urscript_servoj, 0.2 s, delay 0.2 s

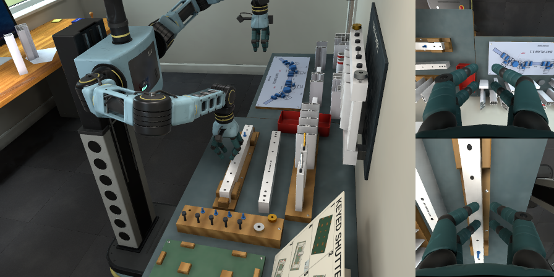R joints 97 32 -110 110 -90 73 77, 413 -81 83, 1 1 -100, -100 -1 -1, 16, tips 19 -16 131, 19 16 131, -19 16 131, -19 -16 131. L joints 140 67 -126 99 -71 98 118, 448 366 290, 0 0 -100, -1 100 0, 22, tips 19 19 131, 19 -19 131, -19 -19 131, -19 19 131. Torso joints 656. Base. Camera 724 -1054 834, -30 77 -56, 95 30 -10
servoj([1.6926, 0.5656, -1.9132, 1.9268, -1.5778, 1.2655, 1.3369]) # right
rq_move(218) # right
set_thumb([0.019, -0.016, 0.131]) # right
set_index([0.019, 0.016, 0.131]) # right
set_middle([-0.019, 0.016, 0.131]) # right
set_ring([-0.019, -0.016, 0.131]) # right
servoj([2.4356, 1.1675, -2.1932, 1.7243, -1.2380, 1.7106, 2.0575]) # left
rq_move(206) # left
set_thumb([0.019, 0.019, 0.131]) # left
set_index([0.019, -0.019, 0.131]) # left
set_middle([-0.019, -0.019, 0.131]) # left
set_ring([-0.019, 0.019, 0.131]) # left
set_torso([0.656])
set_base([0.000, 0.000, 0.0000])

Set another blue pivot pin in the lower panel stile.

servoj([1.7396, 0.9704, -2.0086, 2.1049, -1.6433, 1.2639, 1.1164]) # right
rq_move(217) # right
set_thumb([0.019, -0.017, 0.131]) # right
set_middle([-0.019, 0.015, 0.131]) # right
servoj([2.4309, 1.1708, -2.1970, 1.7304, -1.2436, 1.7027, 2.0591]) # left
rq_move(204) # left
set_torso([0.660])
